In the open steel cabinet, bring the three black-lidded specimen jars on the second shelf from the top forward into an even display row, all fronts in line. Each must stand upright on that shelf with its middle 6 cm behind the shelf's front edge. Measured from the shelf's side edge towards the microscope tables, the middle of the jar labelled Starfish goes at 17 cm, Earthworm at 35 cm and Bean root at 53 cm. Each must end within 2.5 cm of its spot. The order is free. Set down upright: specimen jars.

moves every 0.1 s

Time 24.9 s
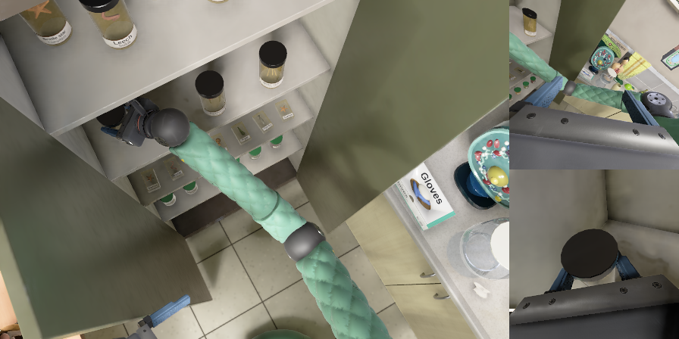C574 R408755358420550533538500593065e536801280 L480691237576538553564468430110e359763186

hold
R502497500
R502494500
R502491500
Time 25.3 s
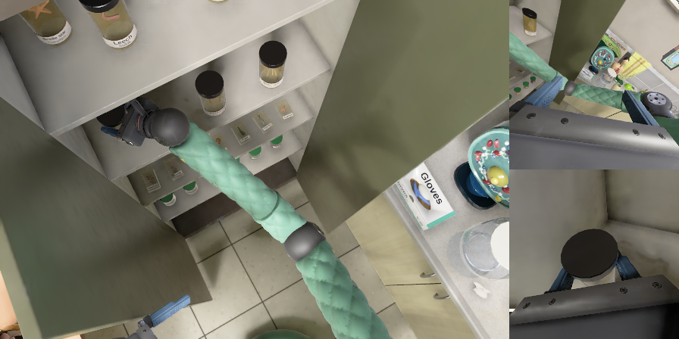C574 R408755358420550533538500593065e536800281 L480691237576538553564468430110e359763186

R502486499
R502481498
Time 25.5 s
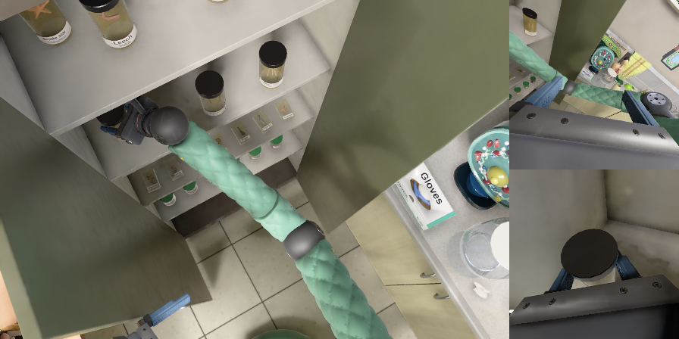C574 R408755359420551532538500593065e536799281 L479691237576538553564468430110e359762186

R503484497
R504488497
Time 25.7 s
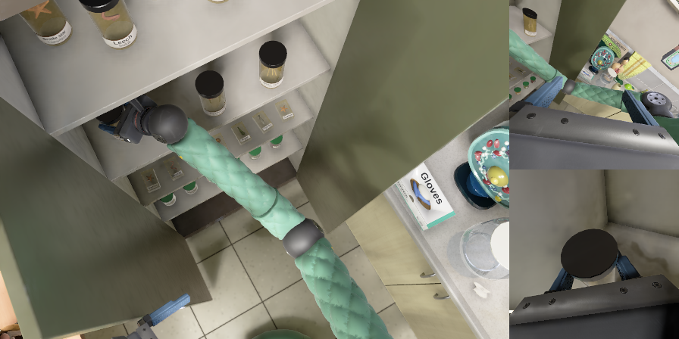C574 R408751359420551532538500593065e535798282 L480691237576538553564468430110e359762186

R504492498
hold
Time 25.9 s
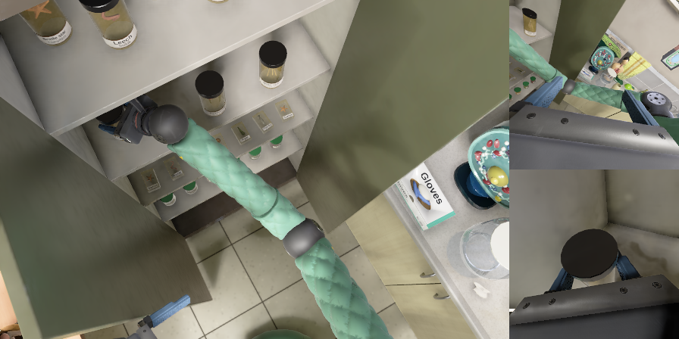C574 R408750358420550533538500593065e535798282 L480691237576538553564468430110e359762186

R502496499501500501500
hold
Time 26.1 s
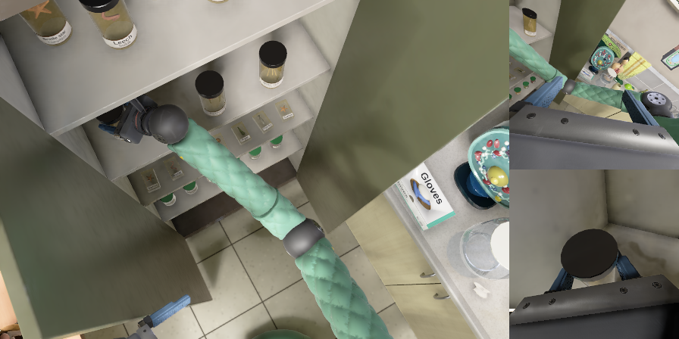C574 R408750358420550533538500593065e535798282 L480691237576538553564468430110e359762186

R505495498
R511494497e499501499
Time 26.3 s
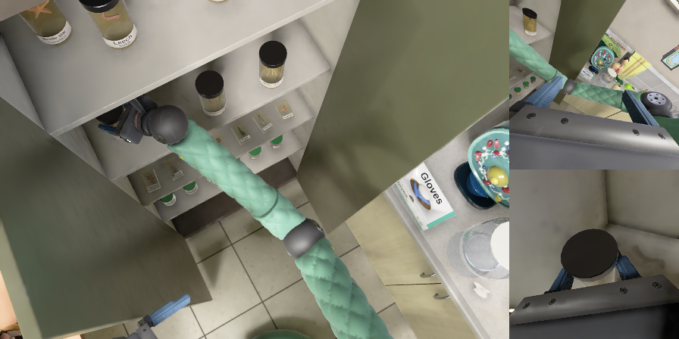C574 R408751358420550533538500593065e536798282 L480691237576538553564468430110e359762186

R520495496500498501500
R530496494500494501500
